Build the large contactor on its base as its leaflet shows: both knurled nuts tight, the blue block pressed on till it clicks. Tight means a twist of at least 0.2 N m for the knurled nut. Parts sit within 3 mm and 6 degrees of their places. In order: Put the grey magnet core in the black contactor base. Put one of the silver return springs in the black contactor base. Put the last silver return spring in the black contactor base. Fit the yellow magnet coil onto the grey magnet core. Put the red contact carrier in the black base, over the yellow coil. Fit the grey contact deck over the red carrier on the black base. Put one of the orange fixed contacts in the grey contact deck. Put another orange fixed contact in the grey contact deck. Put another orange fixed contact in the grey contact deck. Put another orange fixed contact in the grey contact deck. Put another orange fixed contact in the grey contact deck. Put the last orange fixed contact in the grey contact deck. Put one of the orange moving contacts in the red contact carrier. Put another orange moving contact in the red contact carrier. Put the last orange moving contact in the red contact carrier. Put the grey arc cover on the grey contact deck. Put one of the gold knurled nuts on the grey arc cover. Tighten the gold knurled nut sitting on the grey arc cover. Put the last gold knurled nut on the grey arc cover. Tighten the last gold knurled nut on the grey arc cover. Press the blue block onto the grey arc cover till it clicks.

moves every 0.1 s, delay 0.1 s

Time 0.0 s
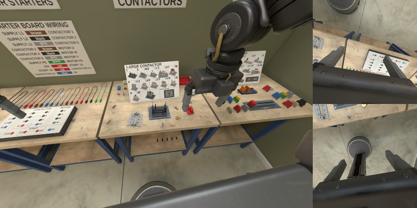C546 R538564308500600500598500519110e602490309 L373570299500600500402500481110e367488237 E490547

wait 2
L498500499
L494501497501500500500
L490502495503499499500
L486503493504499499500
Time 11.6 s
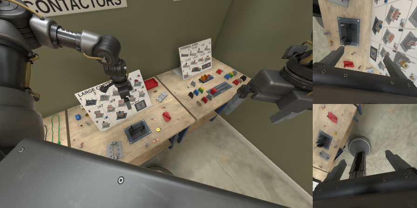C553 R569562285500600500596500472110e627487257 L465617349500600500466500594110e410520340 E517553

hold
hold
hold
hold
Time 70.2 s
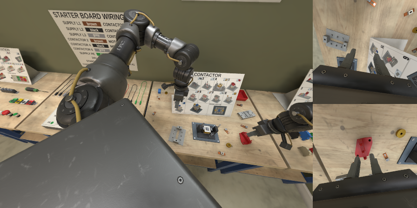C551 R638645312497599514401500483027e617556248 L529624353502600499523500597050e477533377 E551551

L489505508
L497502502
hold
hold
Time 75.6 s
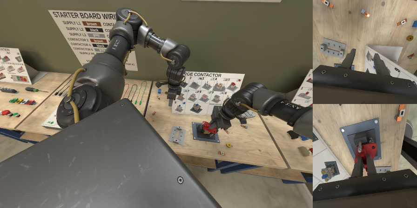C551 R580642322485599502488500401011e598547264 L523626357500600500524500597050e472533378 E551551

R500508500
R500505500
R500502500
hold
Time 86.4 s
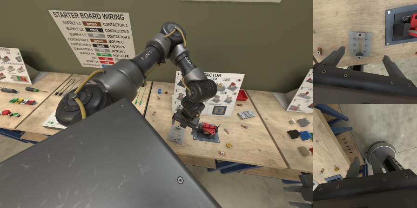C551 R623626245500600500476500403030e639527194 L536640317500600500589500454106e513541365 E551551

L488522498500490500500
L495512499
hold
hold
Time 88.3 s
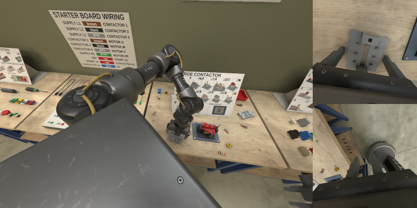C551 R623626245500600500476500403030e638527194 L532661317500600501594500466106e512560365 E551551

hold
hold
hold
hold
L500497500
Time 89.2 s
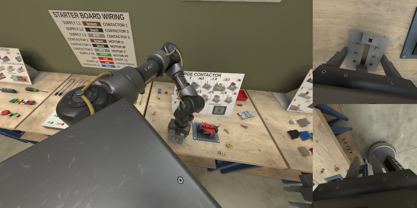C551 R623626245500600500476500403030e638527194 L532658317500600501594500466091e513558365 E551551

L500494500
hold
hold
L500487500
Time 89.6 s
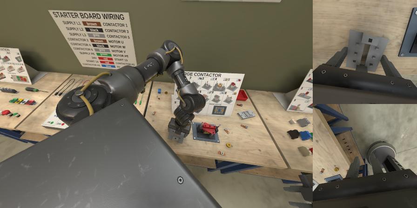C551 R623626245500600500476500403030e638527194 L532656317500600501594500466091e513556366 E551551

L501472500
L505458500500504500500
L510453500500509501500
L522455501500518501500e504457495
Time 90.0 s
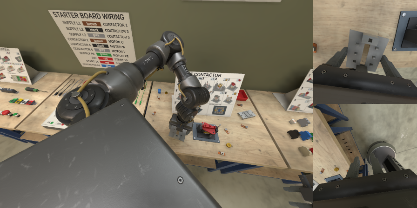C551 R623626245500600500476500403030e639527194 L535641317500600501592500460091e513544366 E551551

L533462503500527500500e506463492
L540473504499532500500e510474488
L541482504500533500500
L541489504500533500500
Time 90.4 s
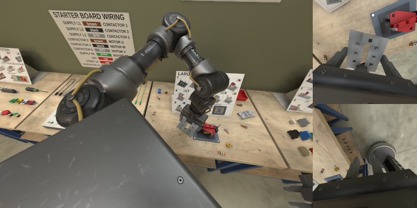C551 R623626245500600500476500403030e638527194 L549629319500600500567500426091e517532361 E551551

L541492503500533499500
L541495503500534499500
L541496504500534500500
L541498504500534500500e521494480
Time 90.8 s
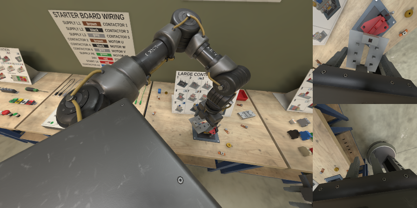C551 R623626245500600500476500403030e638527194 L566627320500600500526500403091e524530355 E551551

L538501503500532499500e520496480
L529506503500525499500
L519510502500516500500
L509508502500508500500
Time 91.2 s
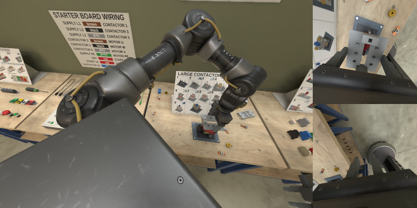C551 R623627245500600500476500403030e638527194 L578628322500600500492500400091e530530349 E551551

hold
hold
hold
hold
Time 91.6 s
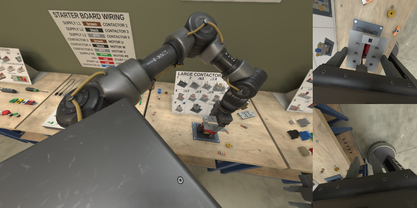C551 R623626245500600500476500403030e639527194 L580630322500600500488500401091e532531348 E551551

hold
L500504500
L500508500
L500511500
L500513500
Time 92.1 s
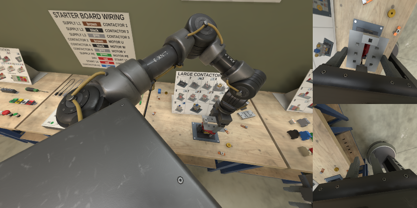C551 R623626245500600500476500403030e638527194 L580632322500600500488500401091e533533348 E551551

L500515500
L500516500
L500516500
L500516500501500499500
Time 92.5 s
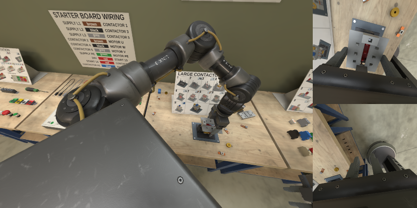C551 R623626245500600500476500403030e638527194 L580638322499600500488500401091e534538348 E551551

L500515500
L500513500
L499507499
hold
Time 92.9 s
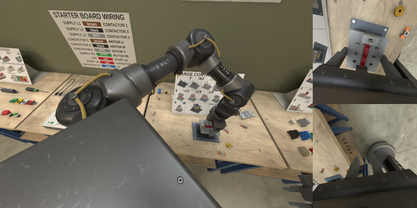C551 R623626245500600500476500403030e638527194 L580644322500600501488501401091e535542347 E551551

L500501500
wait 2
L500501500500500500510
L500501500500500500509
hold
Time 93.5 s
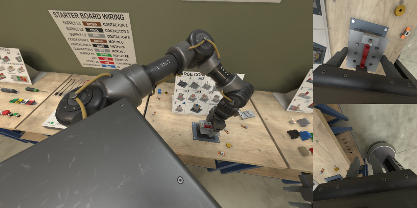C551 R623626245500600500476500403030e639527194 L580644322500600500488500401091e535542347 E551551

hold
L498493501
L496481502
L487473505500502500500
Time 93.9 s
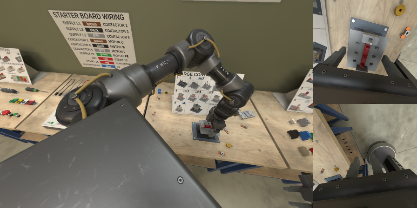C551 R623626245500600500476500403030e638527194 L579643322500600500488501401100e534541347 E551551

L473473510500504500500
L461480515499505500500e469477525
L453491519499506500500e465484527
L450501521500507501500e463494529
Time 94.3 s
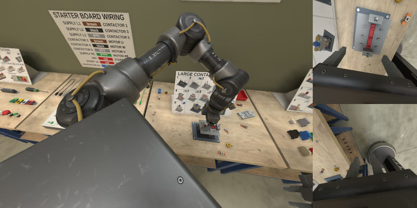C551 R623626245500600500476500403030e638527194 L568633327501600500482500402100e526532355 E551551

L449507521500507501500e462501528
L450510520500507501500
L450511519500507500500
L450511520500507500500e451517528
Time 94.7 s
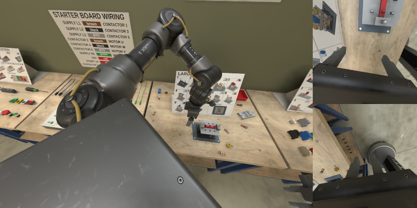C551 R623626245500600500476500403030e638527194 L547636335500600500472500404100e510531365 E551551

L449512520500507500500
L450512520500507501500
L449512520500507501500e444520518
L450512520500507500500
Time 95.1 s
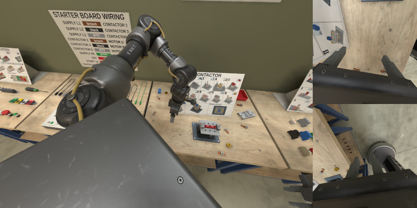C551 R623626245500600500476500403030e638527194 L523641344500600500461500408100e484540377 E551551

L450513520500506500500
L451514520500506501500e438519506
L451515519500507501500
L459515516500506500500
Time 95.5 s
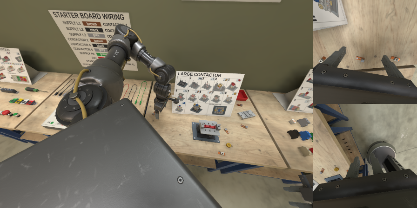C551 R623627245500600500476500403030e639528194 L505647351500600500454500411100e464547380 E551551

L469514512500504500500
L483510507500502500500
L493505503
hold
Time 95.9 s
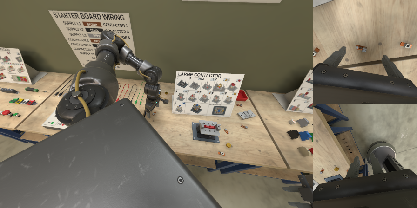C551 R623627245500600500476500403030e639528194 L494652355500600500449500414100e447552378 E551551

hold
hold
hold
hold
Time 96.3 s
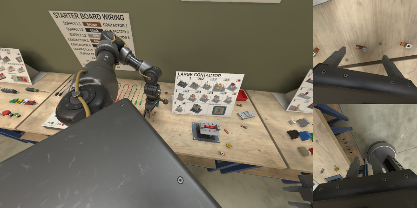C551 R623627245500600500476500403030e639528194 L494652355500600500449500414100e447552378 E551551

hold
L501499499
hold
hold
hold
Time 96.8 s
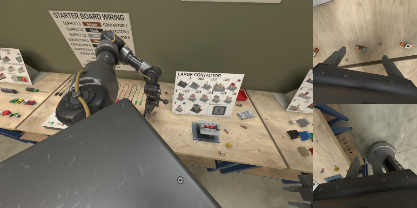C551 R623627245500600500476500403030e639528194 L494652355500600500449500414100e447551378 E551551

L500500500500500500460
L500500500500500500460
L500500500500500500460
L500500500500500500460
L499500500500500500460
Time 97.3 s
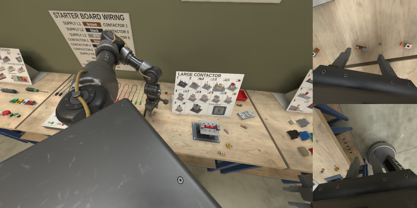C551 R623627245500600500476500403030e639528194 L494652355500600500449500414067e447551378 E551551

L499500500500500500465
hold
hold
hold
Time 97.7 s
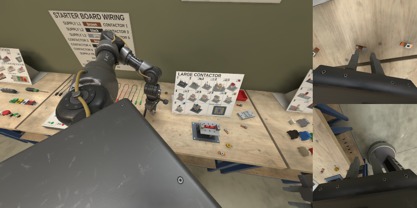C551 R623627245500600500476500403030e639528194 L494652355500600500449500414025e447552378 E551551

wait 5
L501505500
L501513501501501500500
L500518501
L500516501
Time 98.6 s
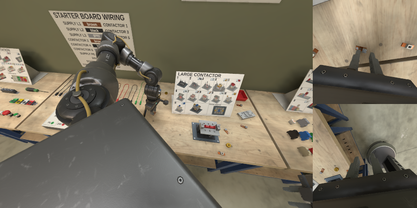C551 R623627245500600500476500403030e639528194 L494656355500600500448500414025e448554378 E551551

L500511500
hold
hold
hold
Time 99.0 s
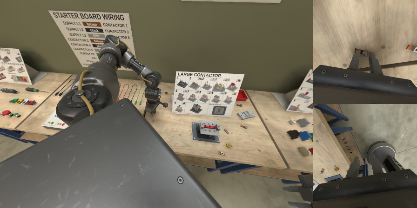C551 R623627245500600500476500403030e639528194 L494659355500600501448500414025e449556378 E551551

L500500500500500500483
hold
hold
hold
hold
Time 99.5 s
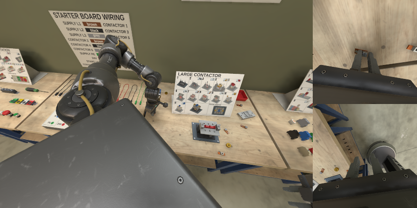C551 R623627245500600500476500403030e639528194 L494660355500600500448500414013e449556378 E551551

hold
L503495499500496500500
L508486498500489500500
L516480495500481500500
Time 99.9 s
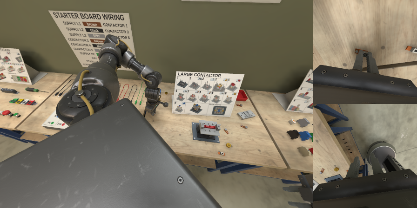C551 R623627245500600500476500403030e639528194 L496657355500600501454501411012e450555378 E551551

L522479493500473500500
L526483492500467500500
L528486491500464500500
L527488491500465500500
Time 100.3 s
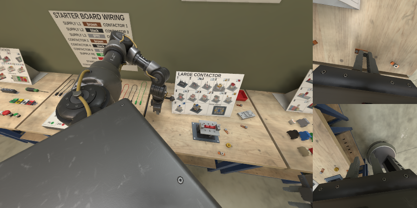C551 R623627245500600500476500403030e639528194 L504651353500600500490500400012e457552379 E551551

L528488492500465500500
L527489492500465500500
L527489491500465500500
Re499500500 L527489491500464500500e530491497
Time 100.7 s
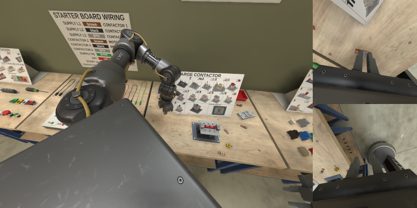C551 R623627245500600500476500403030e639528194 L516646349500600500539500408012e469550379 E551551

L528488492500464500500
L528488492500464500500
L528488491500465500500
L527489491500465500500
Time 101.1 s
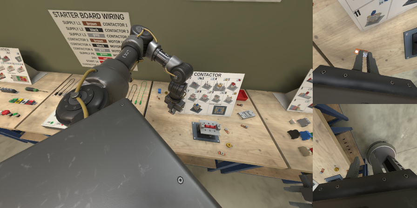C551 R623626245500600500476500403030e638527194 L527640346499600500579501439012e482546378 E551551

L527489492500465500500e524491494
L527489492500464499500e526482491
L527489491500464500500e528483489
L527488491500465500500e524489490
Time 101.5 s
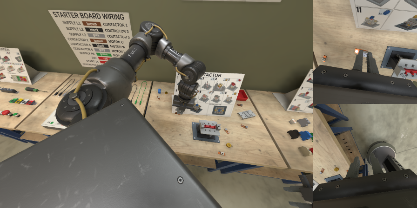C551 R623626245500600500476500403030e638527194 L538636342500600500599500485012e492542375 E551551

L528488492500465500500e524494489
L527488492500465500500e523489488
L527488492500464500500e525486486
L527489492500465500500e522489487
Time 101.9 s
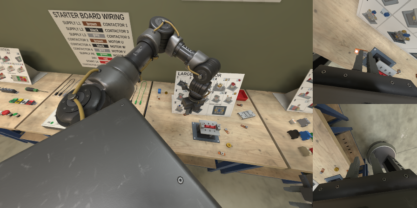C551 R623626245500600500476500403030e638527194 L550631339499600500594501534012e503537370 E551551

L528488491500465499500e521493487
L527489491500464500500e521491486
L527489492500464500500e522489484
L527492492500465500500e521492484
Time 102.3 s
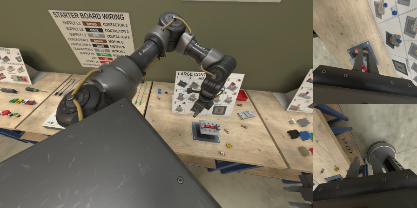C551 R623626245500600500476500403030e638527194 L563626335500600500560501580012e514532363 E551551

L527496491500465500500
L524505492500469500500
L520517494500474499500
L513526497500483499500
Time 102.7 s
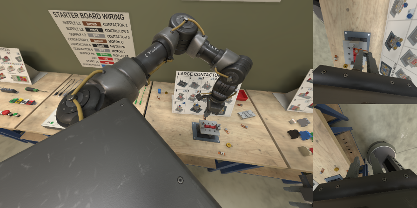C551 R623626245500600500476500403030e638527194 L572626333499600499524501597012e521533359 E551551

L506529498500492500500
L501522500
L499510500
hold
